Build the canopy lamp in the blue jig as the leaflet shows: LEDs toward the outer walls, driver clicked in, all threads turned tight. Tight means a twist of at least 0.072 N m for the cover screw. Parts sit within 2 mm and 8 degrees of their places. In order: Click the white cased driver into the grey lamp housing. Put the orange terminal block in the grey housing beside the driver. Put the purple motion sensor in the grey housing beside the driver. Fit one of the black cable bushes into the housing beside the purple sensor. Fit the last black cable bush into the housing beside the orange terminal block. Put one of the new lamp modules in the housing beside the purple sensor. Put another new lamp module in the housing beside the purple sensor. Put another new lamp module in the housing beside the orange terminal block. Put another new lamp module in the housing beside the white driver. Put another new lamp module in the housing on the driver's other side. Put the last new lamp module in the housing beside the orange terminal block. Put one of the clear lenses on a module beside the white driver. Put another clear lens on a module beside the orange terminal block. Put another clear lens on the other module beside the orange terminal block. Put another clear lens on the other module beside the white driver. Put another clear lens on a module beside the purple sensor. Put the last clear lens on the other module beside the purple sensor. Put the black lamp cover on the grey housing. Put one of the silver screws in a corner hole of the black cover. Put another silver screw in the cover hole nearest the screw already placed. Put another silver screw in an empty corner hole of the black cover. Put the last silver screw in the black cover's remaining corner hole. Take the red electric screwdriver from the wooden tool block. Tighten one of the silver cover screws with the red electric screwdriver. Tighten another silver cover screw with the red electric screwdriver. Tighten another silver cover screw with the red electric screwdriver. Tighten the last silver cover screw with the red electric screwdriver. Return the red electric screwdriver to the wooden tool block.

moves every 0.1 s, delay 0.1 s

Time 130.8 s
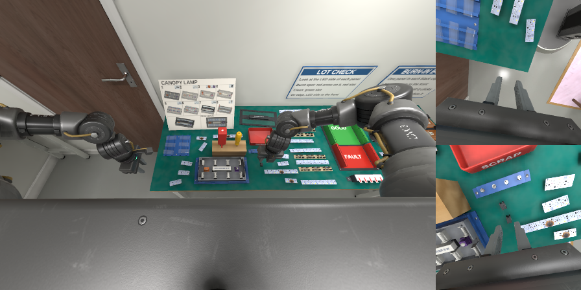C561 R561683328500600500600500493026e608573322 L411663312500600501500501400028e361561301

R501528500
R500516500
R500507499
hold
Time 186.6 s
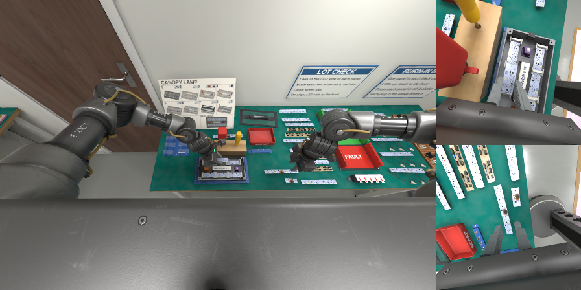C561 R586663313500600500501500400027e638565298 L502681329544590500501500400024e422580330

hold
L500511500
L500521500
L500521499
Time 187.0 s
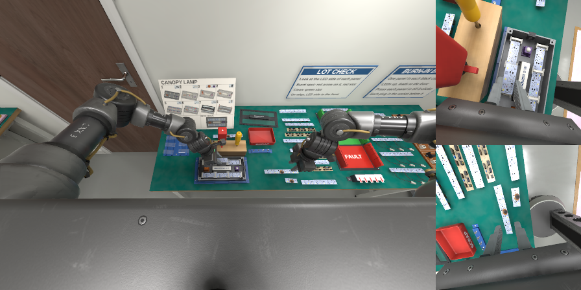C561 R586662313500600500501500400027e638565298 L502683329544590500501500400024e423581330

L499512500
L499508500
L500507500
hold
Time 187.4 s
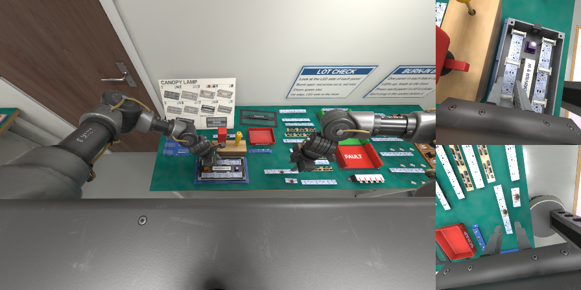C561 R586662313500600500501500400027e638565298 L502689329544590500501500400024e424585328

hold
L500502499500500500510
L500502499500500500503
hold
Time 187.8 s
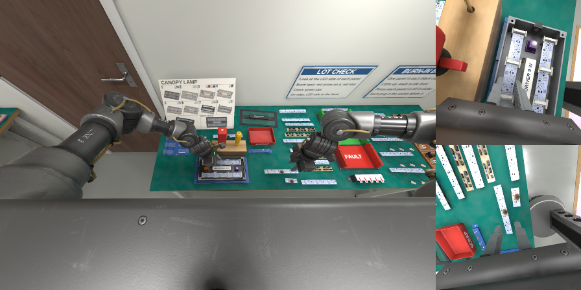C561 R586663313500600500501500400027e638565298 L502690329544590500501500400024e424586328

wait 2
L500499500
hold
L499498500
L498496500
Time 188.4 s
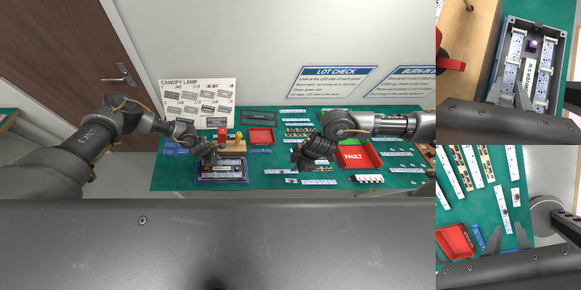C561 R586662313500600500501500400027e638565298 L502690329544590500501500400027e424586328

L494487500
L490477500
L493463501
L500453500
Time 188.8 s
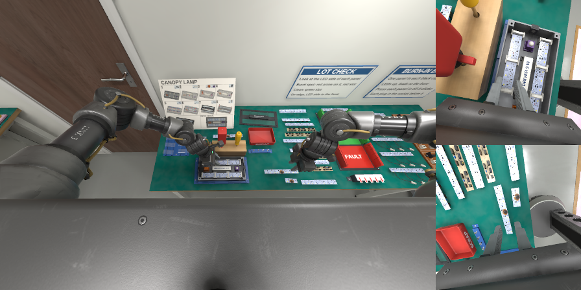C561 R586663313500600500501500400027e638565298 L499684329544590500501500400027e421582329

L504447500e496460511
L505447499e498458510
L505447500e499459508
L504450500e499462506
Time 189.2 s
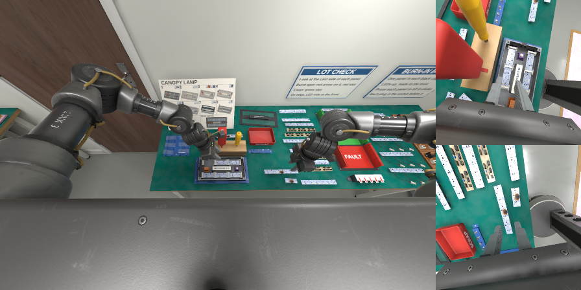C561 R586663313500600500501500400027e638565298 L500663329544590501501500400027e418567333

L504456500e501466504
L502468500e501475502
L502481500e501485501
Le500493501
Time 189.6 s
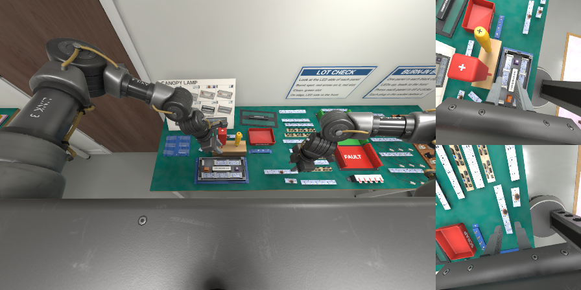C561 R586663313500600500501500400027e638565298 L502647329544590501501500400027e417554335

hold
L500500500
hold
hold
hold
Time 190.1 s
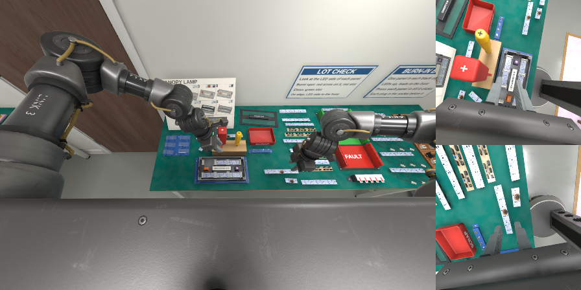C561 R586662313500600500501500400027e638565298 L502645329544590500501500400027e418551335

L499500500
L497500501499497500500
L493500502497493501500
L490501502495490502500
L487501503494487502500
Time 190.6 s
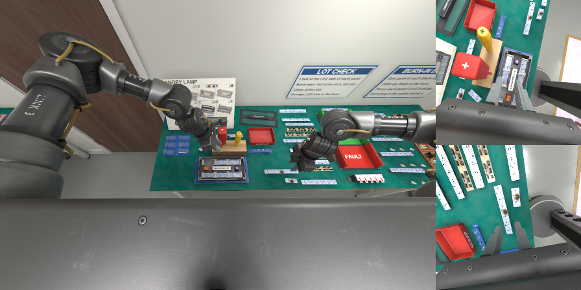C561 R586662313500600500501500400027e638565298 L500645329543590501505498400027e417551335

L485501503493483503500
L481501504492479503500e489496498
L478501504491476504500e487495498
L475501504489472504500e486495497
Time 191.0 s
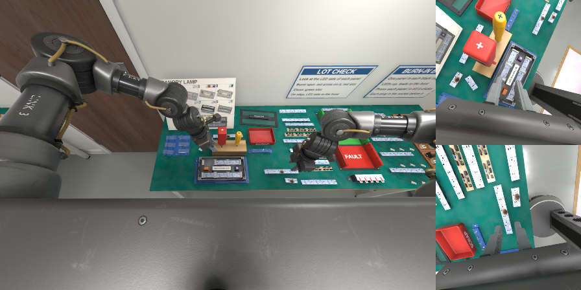C561 R586662313500600500501500400027e638565298 L494646331540592501528489405027e413551334

L473501504489470504500e484497496
L471501504489468505500e484497496
L468501504488465505500e483496495
L467500503488463505500e482494495
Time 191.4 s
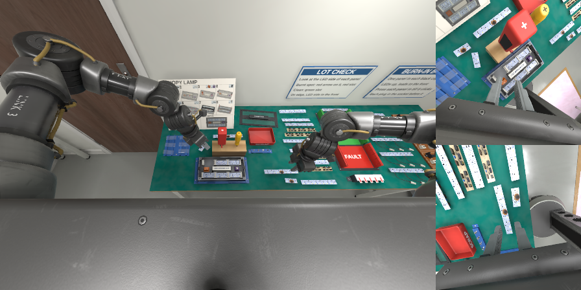C561 R586663313500600500501500400027e638565298 L483646333533594502565479427027e407550333

L465499503489460505500e482493494
L464499501489459506500
L465499500490459505500
L465498500490458505500
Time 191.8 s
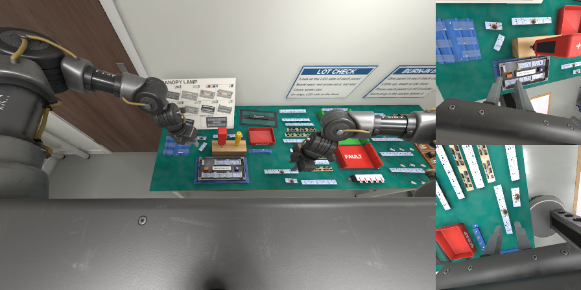C561 R586662313500600500501500400027e638565298 L469646334525597503594477476027e399547330

L464498500491457505500
L465498498492458505500e484495492
L466498497493459505500e485494492
L468498497493460505500
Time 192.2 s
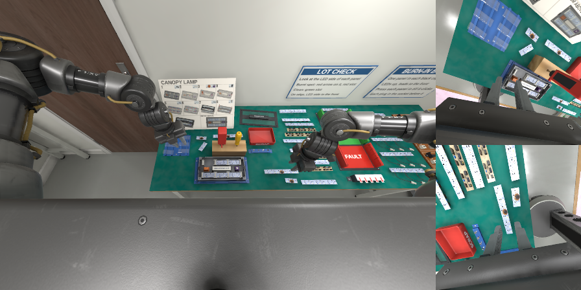C561 R586663313500600500501500400027e638565298 L455645333517599503592483536027e391546326

L469498496494461505500
L471497496495463505500
L473497495497466504500
L475497495497468504500
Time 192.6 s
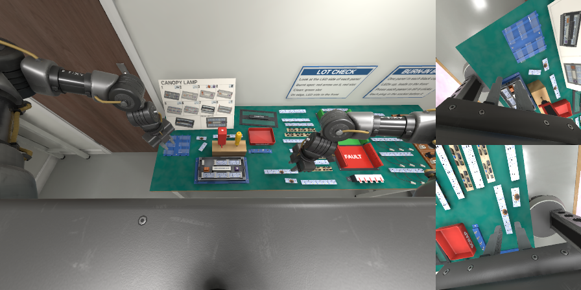C561 R586663313500600500501500400027e638565298 L443645332509600502560493580027e384545323

L478497495498472504500
L481497496498475503500
L484498496498479502500
L486499497499482502500
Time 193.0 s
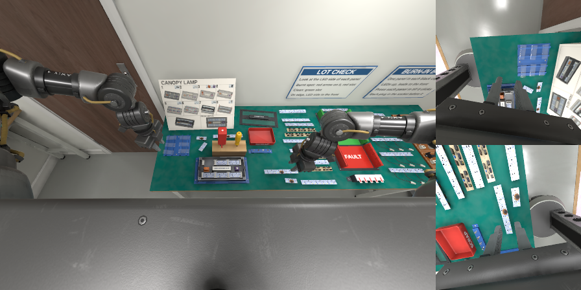C561 R586663313500600500501500400027e638565298 L433643330503600501523498597027e379545319

L490499498499486502500
L493499498499490502500
L496499499500494501500
hold
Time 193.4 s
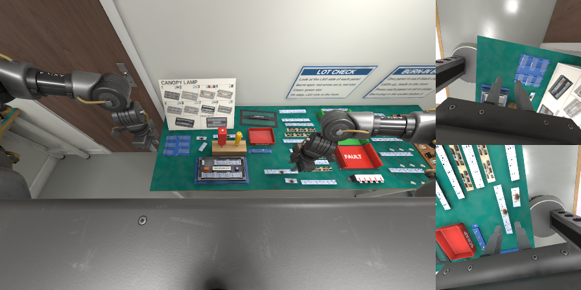C561 R586663313500600500501500400027e638565298 L429643329501600500502500600027e377545318

hold
L517512509498490500509e519507514
L534524518496479500500e538517525
L543530524495474500500e546524528
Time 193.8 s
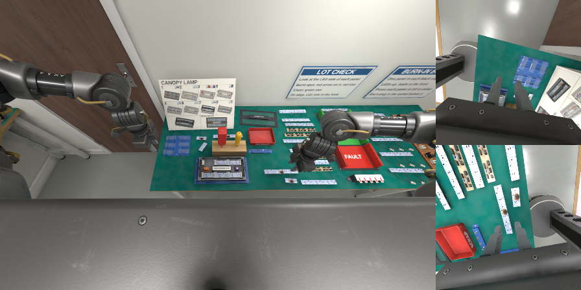C561 R586663313500600500501500400027e638565299 L431644331501600500495500600027e379545319

L545530525496474499500e542525522
L544531524496474498500
L543529523497474498500
L543530523497473497500
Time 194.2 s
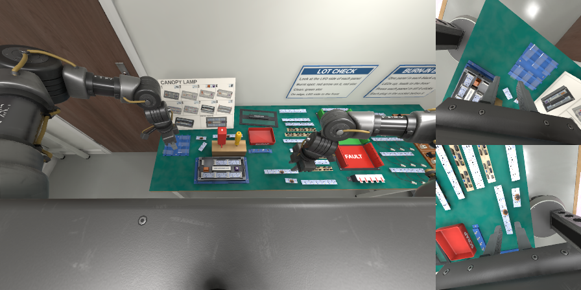C561 R586662313500600500501500400027e637565298 L448656340502600493459507591036e396555328

L544530524497473497500
L544531525497473497500
L542529524498475497500
L535526519499479497500
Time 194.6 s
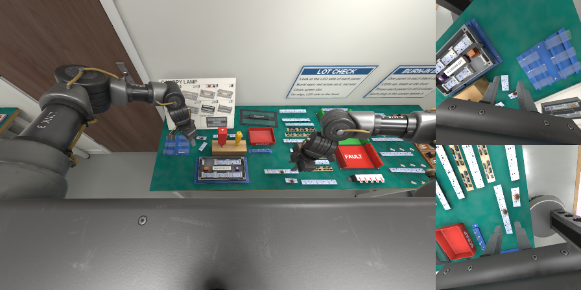C561 R586662313500600500501500400027e638565298 L466669350509599490429513569036e413568332

L524520513500486498500e525517498
L511513507500492498500e514508499
L504506503e505503499
L499503501e500502500
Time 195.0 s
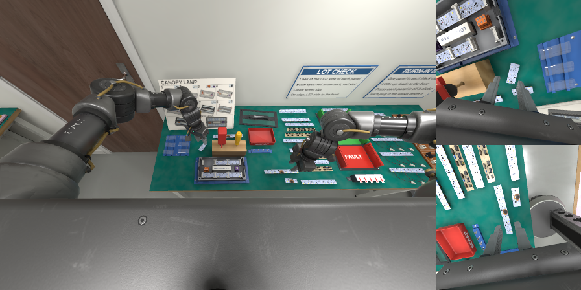C561 R586663313500600500501500400027e638565298 L477678355514599491416517551036e425577332

Le499501500
hold
L500499500
hold
